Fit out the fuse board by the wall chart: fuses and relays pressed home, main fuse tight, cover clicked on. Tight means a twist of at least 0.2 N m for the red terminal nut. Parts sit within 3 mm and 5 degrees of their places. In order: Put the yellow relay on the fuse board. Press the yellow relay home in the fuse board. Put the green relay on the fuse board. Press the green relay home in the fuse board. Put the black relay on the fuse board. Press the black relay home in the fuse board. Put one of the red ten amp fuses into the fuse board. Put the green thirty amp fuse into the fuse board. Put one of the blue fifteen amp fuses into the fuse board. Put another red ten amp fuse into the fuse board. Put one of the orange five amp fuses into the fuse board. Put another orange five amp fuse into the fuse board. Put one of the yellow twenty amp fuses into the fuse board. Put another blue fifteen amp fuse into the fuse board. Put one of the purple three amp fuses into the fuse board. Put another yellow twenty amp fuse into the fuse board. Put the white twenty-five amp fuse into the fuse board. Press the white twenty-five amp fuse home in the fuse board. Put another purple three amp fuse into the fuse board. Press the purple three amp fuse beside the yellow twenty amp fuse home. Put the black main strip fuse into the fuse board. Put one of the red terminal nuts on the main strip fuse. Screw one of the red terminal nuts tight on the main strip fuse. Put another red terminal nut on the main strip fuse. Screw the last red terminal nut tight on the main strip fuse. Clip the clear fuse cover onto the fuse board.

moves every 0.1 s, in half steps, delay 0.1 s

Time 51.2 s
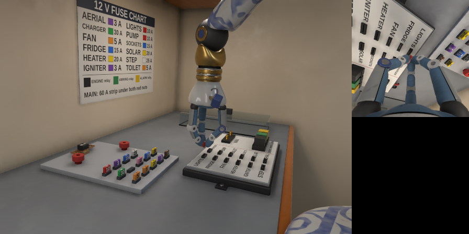C512 R521546403500600500409500541000t500490645i505505644m495505644e566436354

R499518496
R500516498
R500516498
R500516500
R500518500
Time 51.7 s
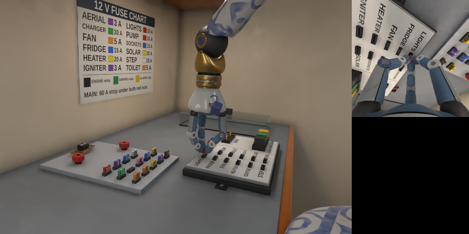C512 R521550402500600500409500541000t500490645i505505644m495505644e564437355

R500520500
R500518500
hold
hold
R498506500t500518490i480487485m520487485
R498498500t500501500i499500500m501500500
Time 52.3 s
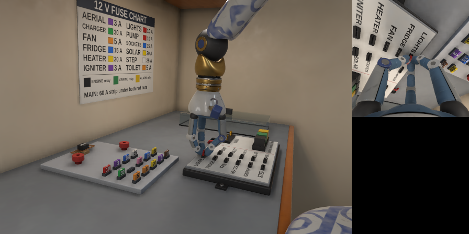C512 R521551402500600500409499541000t500490645i505505644m495505644e564438356

R498498500t500499500i501500500m499500500
Rt500499499i501501499m499501499
Rt500499499i501500499m499500499
Rt500499499i501501499m499501499
Rt500497499i502501500m498501500
hold
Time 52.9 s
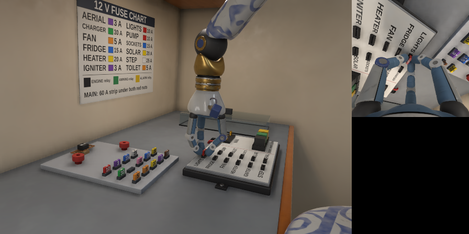C512 R520551402500600500409500541007t500486646i508507644m492507644e564437356

R500488500i502501500m498501500
R500474500t500499501i504501501m496501501
R491460494t500499501i505501501m495501501
R478452487t500499501i505501502m496501502
R453460472m497501502
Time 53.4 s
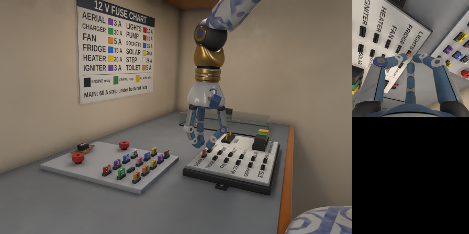C512 R519545401499600500409499541015t500483646i512508645m488508645e565436353

R428482456500498500500
R407496445
R397500437500496500500
R393500434i501500500
R393500434500498500500
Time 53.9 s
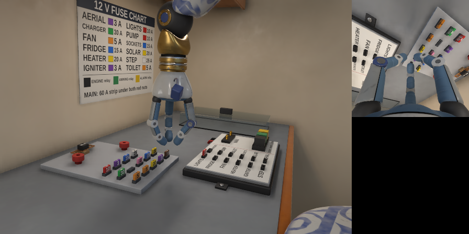C512 R497541388500600500408500539018t500483646i514509646m485509647e558437350

R403506438500498500500
R419514448500496502500
R444522466
R471530484
R489524494
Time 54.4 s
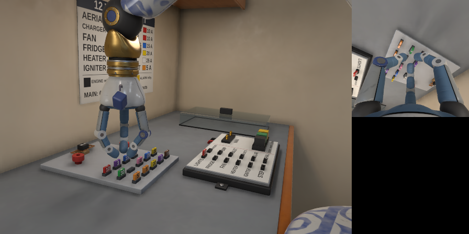C512 R476544374500600500407500537019t500483646i515509646m485509647e544444349

hold
R500502500
hold
hold
R502504500
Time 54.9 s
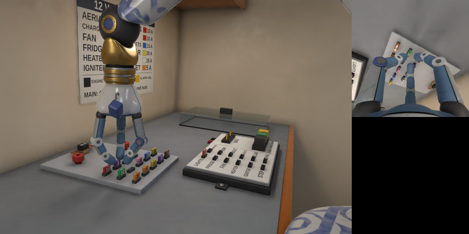C512 R475547374500600500407500537019t500483646i515509646m485509647e543445349

R502512500
R500518500
R500522500m501499499
R502524500t500504500i496498500m505497499
R502520500m504497500
